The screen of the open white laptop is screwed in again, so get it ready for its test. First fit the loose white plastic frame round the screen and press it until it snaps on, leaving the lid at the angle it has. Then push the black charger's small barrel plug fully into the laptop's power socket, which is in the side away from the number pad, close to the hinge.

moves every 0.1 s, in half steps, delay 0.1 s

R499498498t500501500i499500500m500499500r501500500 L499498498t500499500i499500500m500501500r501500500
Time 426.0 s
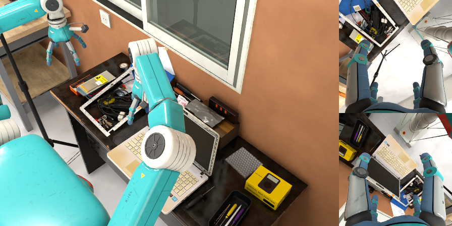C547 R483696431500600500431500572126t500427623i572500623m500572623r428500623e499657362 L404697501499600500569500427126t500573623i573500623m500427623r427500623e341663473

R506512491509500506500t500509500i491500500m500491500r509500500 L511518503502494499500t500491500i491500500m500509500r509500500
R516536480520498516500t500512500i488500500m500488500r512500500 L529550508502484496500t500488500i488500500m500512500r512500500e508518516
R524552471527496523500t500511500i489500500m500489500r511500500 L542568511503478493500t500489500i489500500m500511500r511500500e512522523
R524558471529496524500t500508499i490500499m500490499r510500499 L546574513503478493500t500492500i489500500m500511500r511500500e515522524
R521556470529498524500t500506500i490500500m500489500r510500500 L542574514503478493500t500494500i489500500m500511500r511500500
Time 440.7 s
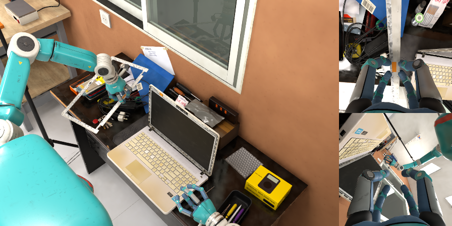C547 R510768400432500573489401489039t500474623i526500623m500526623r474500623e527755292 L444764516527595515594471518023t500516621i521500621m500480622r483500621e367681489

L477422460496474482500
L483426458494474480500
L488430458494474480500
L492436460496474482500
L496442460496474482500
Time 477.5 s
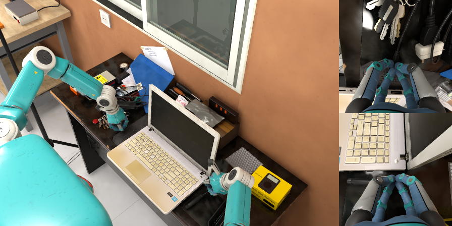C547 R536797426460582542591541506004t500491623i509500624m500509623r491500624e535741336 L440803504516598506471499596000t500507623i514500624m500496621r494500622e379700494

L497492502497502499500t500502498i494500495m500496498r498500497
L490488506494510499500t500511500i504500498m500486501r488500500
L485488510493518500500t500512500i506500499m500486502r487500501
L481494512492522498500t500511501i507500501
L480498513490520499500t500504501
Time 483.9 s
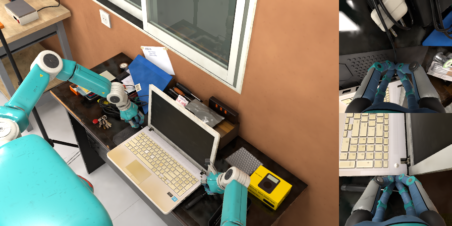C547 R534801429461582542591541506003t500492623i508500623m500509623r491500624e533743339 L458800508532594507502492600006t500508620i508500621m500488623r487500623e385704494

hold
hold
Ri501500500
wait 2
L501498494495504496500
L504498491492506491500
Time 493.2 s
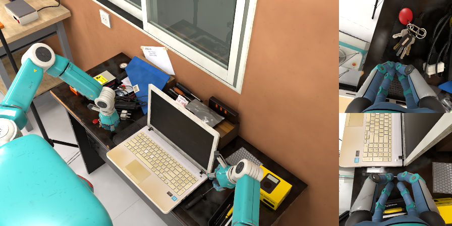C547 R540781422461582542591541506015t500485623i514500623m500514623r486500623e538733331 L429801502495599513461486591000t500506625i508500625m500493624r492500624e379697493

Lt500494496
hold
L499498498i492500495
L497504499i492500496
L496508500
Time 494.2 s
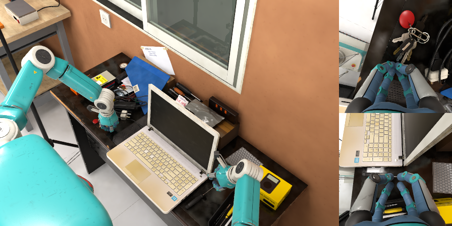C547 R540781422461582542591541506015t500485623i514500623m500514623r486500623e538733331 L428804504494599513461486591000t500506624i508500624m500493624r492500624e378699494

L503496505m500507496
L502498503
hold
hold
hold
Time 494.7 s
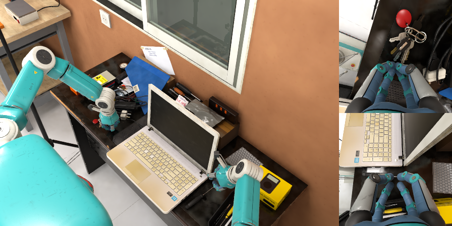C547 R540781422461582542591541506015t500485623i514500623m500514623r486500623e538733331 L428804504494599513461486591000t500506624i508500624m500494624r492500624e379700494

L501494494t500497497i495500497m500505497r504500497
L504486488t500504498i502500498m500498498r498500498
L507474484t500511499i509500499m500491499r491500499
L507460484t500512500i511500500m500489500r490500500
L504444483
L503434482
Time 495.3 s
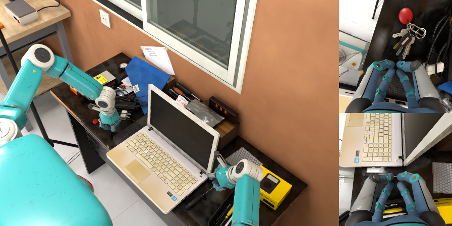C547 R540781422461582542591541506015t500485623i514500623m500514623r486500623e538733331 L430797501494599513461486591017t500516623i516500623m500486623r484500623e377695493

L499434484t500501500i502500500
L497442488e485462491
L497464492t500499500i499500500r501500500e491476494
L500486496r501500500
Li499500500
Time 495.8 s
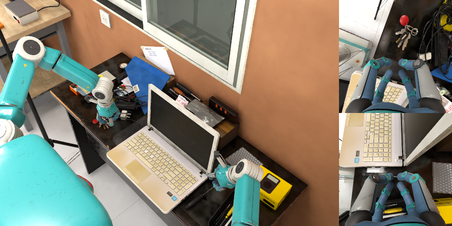C547 R540781422461582542591541506015t500485623i514500623m500514623r486500623e538733331 L430784498495599513461486591023t500518623i519500623m500482623r482500623e374688492

hold
hold
hold
hold
hold
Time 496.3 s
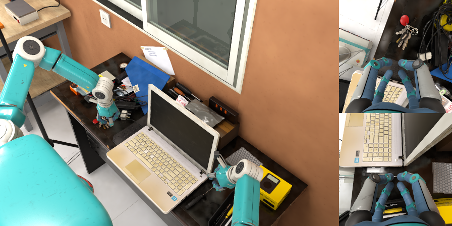C547 R540781422461582542591541506015t500485623i514500623m500514623r486500623e538733331 L430784498494599513461486591022t500518623i518500624m500482623r482500623e374688492

hold
hold
hold
hold
hold
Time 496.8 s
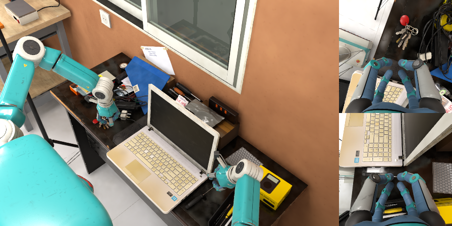C547 R540781422461582542591541506015t500485623i514500623m500514623r486500623e538733331 L430784498494599513461486591022t500518623i518500624m500482623r482500623e374688492

done
